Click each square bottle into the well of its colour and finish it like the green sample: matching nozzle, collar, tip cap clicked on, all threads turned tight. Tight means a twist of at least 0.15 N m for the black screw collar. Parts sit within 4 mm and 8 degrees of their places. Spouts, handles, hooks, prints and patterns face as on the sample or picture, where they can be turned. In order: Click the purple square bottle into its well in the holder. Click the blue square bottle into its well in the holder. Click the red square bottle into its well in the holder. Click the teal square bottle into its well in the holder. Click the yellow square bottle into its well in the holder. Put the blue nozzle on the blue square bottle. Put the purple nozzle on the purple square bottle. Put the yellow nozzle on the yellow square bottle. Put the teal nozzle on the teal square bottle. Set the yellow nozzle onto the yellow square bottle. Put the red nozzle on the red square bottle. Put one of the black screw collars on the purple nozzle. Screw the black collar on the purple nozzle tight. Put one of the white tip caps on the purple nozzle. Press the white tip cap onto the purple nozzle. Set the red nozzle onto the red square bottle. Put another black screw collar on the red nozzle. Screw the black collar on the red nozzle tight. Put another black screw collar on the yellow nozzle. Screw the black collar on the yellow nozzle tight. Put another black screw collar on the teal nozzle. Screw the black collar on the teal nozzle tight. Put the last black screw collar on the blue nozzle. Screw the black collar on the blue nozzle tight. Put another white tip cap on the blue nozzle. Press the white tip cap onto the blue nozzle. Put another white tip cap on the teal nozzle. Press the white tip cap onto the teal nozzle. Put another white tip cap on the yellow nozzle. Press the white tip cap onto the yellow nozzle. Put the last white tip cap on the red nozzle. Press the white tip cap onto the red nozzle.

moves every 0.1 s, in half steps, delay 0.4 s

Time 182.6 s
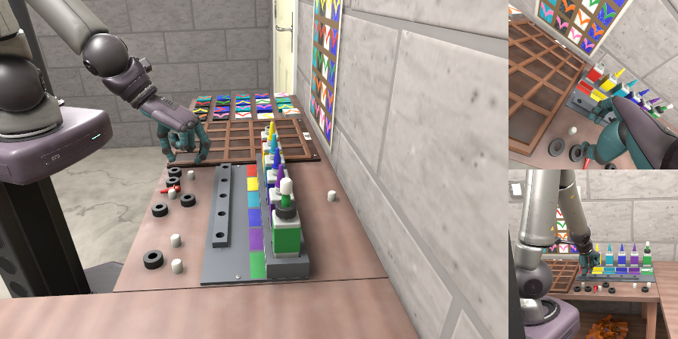C528 R463579415500600500600500492040t515519624i524574625m506574625r490540565l479539559e382457416

hold
hold
R498512500t500505500i500496500m500496500
R498524500m500495500
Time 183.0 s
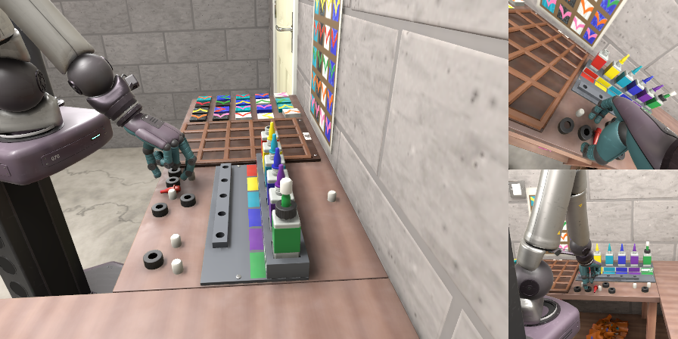C528 R456586413500600500600500491044t515517624i524576625m506576625r490540566l478539560e382459407

R498526500t500505500i500496500m500495500
R498518500t500504500i500496500m500495500
Rt500504500i500496500m500495500
R498502500t500504500i500496500m500495500
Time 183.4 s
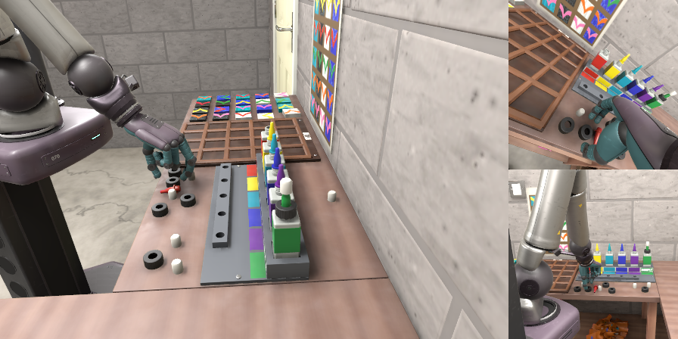C528 R456586413500600499600500491042t515518624i524576625m506575625r490540566l478539560e382459406

Rt500504500i500496500m500495500
R500500500t500504500i500496500m500495500
Rt499500500i500496500m500499500
Ri500496500m500501500
